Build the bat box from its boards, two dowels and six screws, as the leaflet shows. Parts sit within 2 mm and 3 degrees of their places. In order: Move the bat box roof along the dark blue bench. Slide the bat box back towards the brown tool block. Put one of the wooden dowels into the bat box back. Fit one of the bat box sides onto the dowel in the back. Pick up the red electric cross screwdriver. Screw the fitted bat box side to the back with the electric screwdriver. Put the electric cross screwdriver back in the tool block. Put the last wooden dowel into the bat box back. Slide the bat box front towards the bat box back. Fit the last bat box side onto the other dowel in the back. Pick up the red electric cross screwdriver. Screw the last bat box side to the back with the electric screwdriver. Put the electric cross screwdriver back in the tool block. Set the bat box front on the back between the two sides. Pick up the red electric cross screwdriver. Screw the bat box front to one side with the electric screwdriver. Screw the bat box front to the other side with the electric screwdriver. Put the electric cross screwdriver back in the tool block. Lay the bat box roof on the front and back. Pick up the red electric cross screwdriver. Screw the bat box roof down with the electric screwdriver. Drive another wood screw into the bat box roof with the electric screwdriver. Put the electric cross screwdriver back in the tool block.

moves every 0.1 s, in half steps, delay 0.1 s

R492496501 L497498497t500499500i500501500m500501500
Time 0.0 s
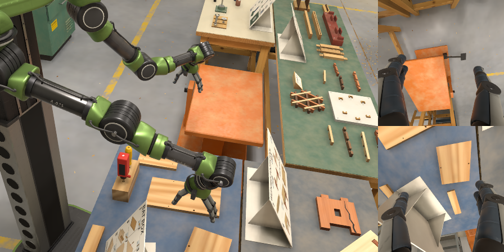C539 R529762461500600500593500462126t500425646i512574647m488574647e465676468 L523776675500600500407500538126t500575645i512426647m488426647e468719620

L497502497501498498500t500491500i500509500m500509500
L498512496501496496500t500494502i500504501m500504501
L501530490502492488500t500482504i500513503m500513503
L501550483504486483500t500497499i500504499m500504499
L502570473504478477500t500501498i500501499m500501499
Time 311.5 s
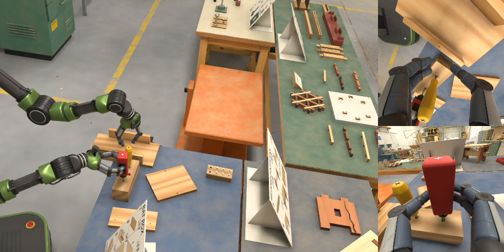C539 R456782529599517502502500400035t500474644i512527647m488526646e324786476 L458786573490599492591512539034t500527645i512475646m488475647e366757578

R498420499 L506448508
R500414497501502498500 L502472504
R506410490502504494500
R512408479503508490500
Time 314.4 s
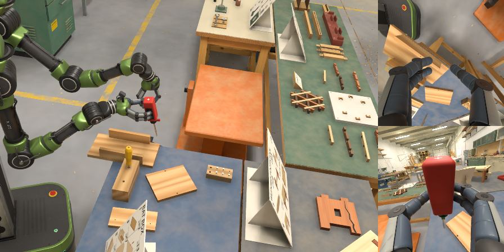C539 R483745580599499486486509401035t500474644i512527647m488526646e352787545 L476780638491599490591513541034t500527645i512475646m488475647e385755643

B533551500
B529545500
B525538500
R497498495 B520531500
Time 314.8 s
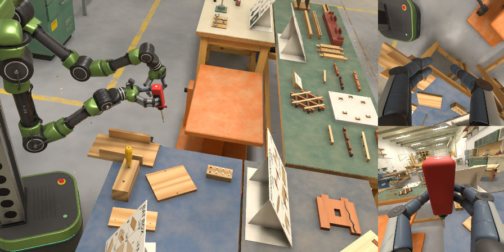C539 R488744603599498486486508401035t500474644i512527647m488526646e358787567 L482780661491599490591513541034t500527645i512475646m488475647e391755665

B515523500
B509513500
hold
hold
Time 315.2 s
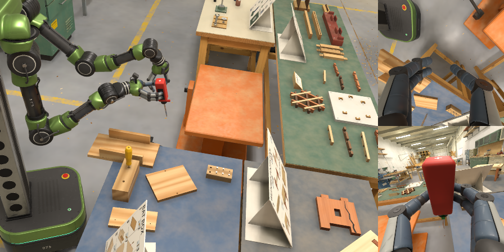C539 R490745611599498485486508401035t500474644i512527647m488526646e360787574 L484780669491599489591513541034t500527645i512475646m488475647e393755672

hold
hold
hold
hold
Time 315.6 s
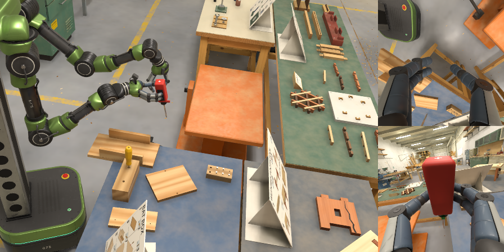C539 R490745609599499486486509401035t500474644i512527647m488526646e360787574 L484780667491599490591513541034t500527645i512475646m488475647e393755672

hold
hold
hold
Rt500531487
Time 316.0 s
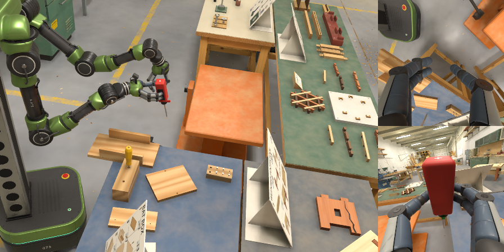C539 R490745609599499486486509401035t500474644i512527647m488526646e360787574 L484780667491599490591513541034t500527645i512475646m488475647e393755672

hold
hold
R497498500 L497500500
R497506500e504510501 L497506500e502508501
R497520500e504522501 L497520500e502520501
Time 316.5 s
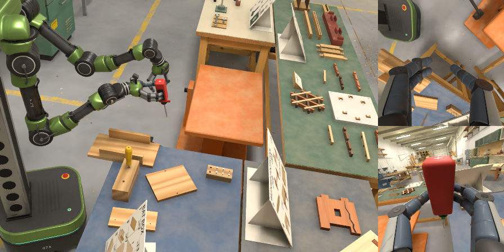C539 R490745609599498486486509401035t500474644i512526647m488526646e360787574 L484780667491599490591513541034t500527645i512475646m488475647e393755672

R497536500e504538501 L497538500e502538501
R496552502e500550500 L497554500e500548500
R496562502e498554499 L497564500e499556502
R496562502e498556499 L496562502e499556502
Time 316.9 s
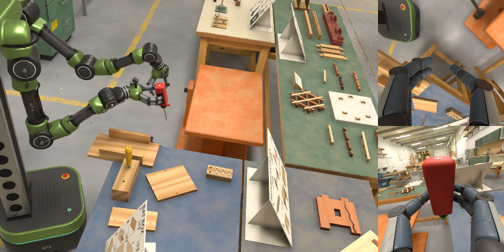C539 R490753609599499486486509401035t500474644i512526647m488526646e359794574 L484788667491599490591513541034t500527645i512475646m488475647e393762672

R497556500e502556501 L496556502e502554501
R497554500e502556501 L496556502e502554501
R497552500e504556501 L499552502e503552500
R497554500e504556501 L499556502e502554501
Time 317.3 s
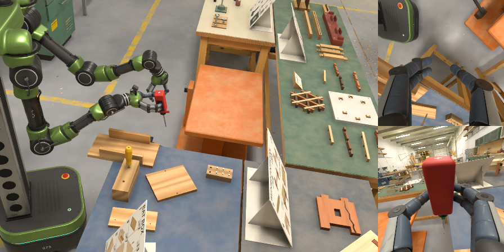C539 R490762609599498486486509401035t500474644i512526647m488526646e359803574 L484797667491599490591513541034t500527645i512475646m488475647e392771672

R497552500e504556501 L499552502e503554500
R497552500e504556501 L497554500e502554501
R497550500e504556501 L497552500e503554500
R499552502e504556501 L497554500e502554501
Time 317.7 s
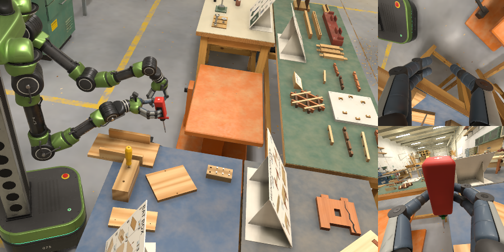C539 R490771609599499486486509401035t500474644i512526647m488526646e359812574 L484806667491599490591513541034t500527645i512475646m488475647e393780672

R499550502e504556501 L497552500e503554500
R499542502e509556502 L497544500e504550501
R497528500e509544502 L497528500e506538500
hold
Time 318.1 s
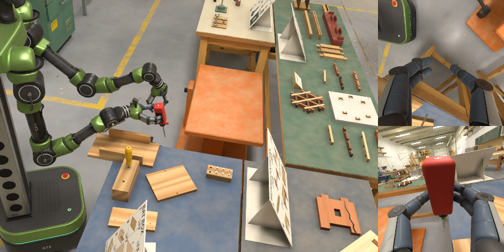C539 R490779609599499486486509401035t500474644i512526647m488526646e360820574 L484814667491599490591513541034t500527645i512475646m488475647e393789672

hold
hold
hold
hold
R497492510497500497500 L497500513
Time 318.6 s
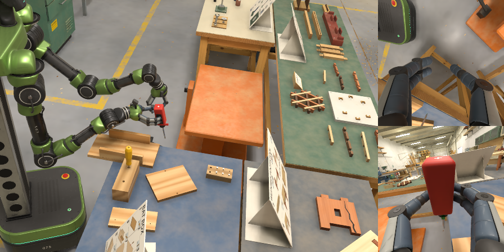C539 R490780609599499486486509401035t500474644i512526647m488526646e360822574 L484814667491599490591513541034t500527645i512475646m488475647e393790672

R495484522494500495500 L497500529498498499500
R492468543487500491500 L493500557498496499500
R491456566482498490500 L491498584
R491446592476498488500t500530488i500469487m500470487 L488498607497494497500
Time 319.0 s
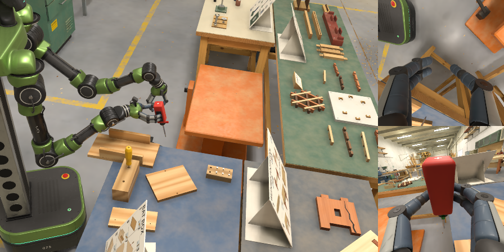C539 R489776615599494486486504401035t500474644i512526647m488526646e362822575 L483815674491599489590512542034t500527645i512475646m488475647e392791676

R492440611475498489500 L487498620497494497500
R496440625475502495500 L487500620496492499500
R501440632479504500500 L488500613496494499500
R512442631485510506500t500532487i500471488m500472488 L491498592
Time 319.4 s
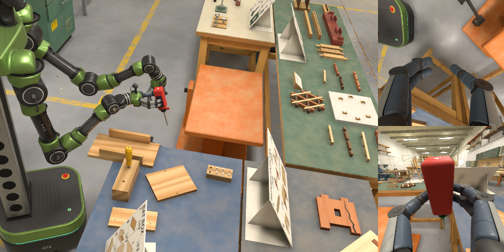C539 R489767634598488487486491401035t500473644i512526646m488525646e372820583 L482815693493599487588513545034t500527645i512475646m488475647e391792685

R522440626488514508500 L493498564498496499500
R541432613495520509500 L494498535
R557426593498526509500
R579422567502528504500
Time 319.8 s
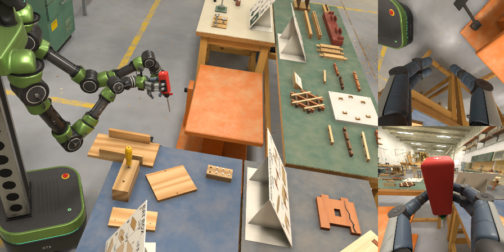C539 R495757652597492477476485404035t500473645i512526646m488525646e387812602 L481815702493599486588513546034t500527645i512475646m488475647e391792689

R594422540502530501500 L497498500
R607428510501528498500
R616434483501526496500
R620446460500522494500
